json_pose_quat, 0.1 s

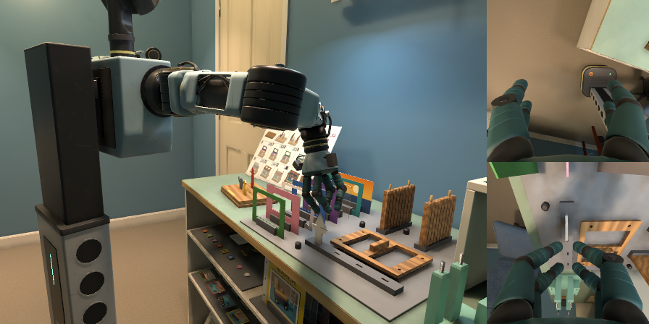R 310 -476 941, -9 -33 -94, 97 -25 0, 13, tips 19 -15 131, 19 15 131, -19 15 131, -19 -14 131. L 385 421 1133, 0 0 -100, 0 -100 0, 112, tips 19 66 131, 19 -66 131, -19 -66 131, -19 66 131. Base. Camera -343 -822 1203, 70 68 -21, 69 -72 2
{"right": {"position": [0.310, -0.476, 0.941], "rotation": [0.103, 0.778, 0.604, -0.136], "gripper": 0.013, "thumb": [0.019, -0.015, 0.131], "index": [0.019, 0.015, 0.131], "middle": [-0.019, 0.015, 0.131], "ring": [-0.019, -0.014, 0.131]}, "left": {"position": [0.385, 0.421, 1.133], "rotation": [0.001, 1.000, 0.000, -0.001], "gripper": 0.112, "thumb": [0.019, 0.066, 0.131], "index": [0.019, -0.066, 0.131], "middle": [-0.019, -0.066, 0.131], "ring": [-0.019, 0.066, 0.131]}, "base": [0.000, 0.000, 0.000]}

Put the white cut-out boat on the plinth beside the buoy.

{"right": {"position": [0.310, -0.479, 0.940], "rotation": [0.105, 0.778, 0.604, -0.139]}}
